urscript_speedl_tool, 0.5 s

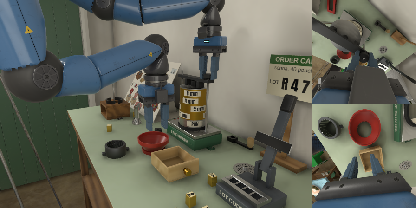R -1 239 628, 0 100 -1, 92 0 38, 38. L 171 108 733, 0 100 0, 78 1 -62, 28. Base. Camera 361, 0 27 96, 100 2 0

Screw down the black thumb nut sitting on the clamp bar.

speedl(in_tool([0.000, 0.000, 0.000, 0.00, 0.00, 0.00]), a=5) # right
rq_move(151) # right
speedl(in_tool([0.001, -0.001, 0.000, 0.00, 0.00, 2.09]), a=5) # left
rq_move(255) # left
set_base([0.000, 0.000, 0.000])
